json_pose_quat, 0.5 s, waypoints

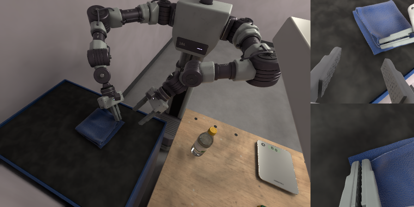R 641 -173 23, 36 52 -77, 93 -22 29, 3. L 615 -83 94, 55 -50 -67, -67 -74 0, 70. Camera 934 97 613, -62 -21 -76, -41 91 9
{"right": {"position": [0.641, -0.173, 0.023], "rotation": [0.083, -0.709, -0.620, -0.326], "gripper": 0.003}, "left": {"position": [0.615, -0.083, 0.094], "rotation": [0.145, 0.853, -0.327, 0.380], "gripper": 0.070}}

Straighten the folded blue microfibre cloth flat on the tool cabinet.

{"right": {"position": [0.655, -0.193, 0.039], "gripper": 0.000}, "left": {"position": [0.614, -0.084, 0.095], "rotation": [0.145, 0.853, -0.327, 0.381]}}
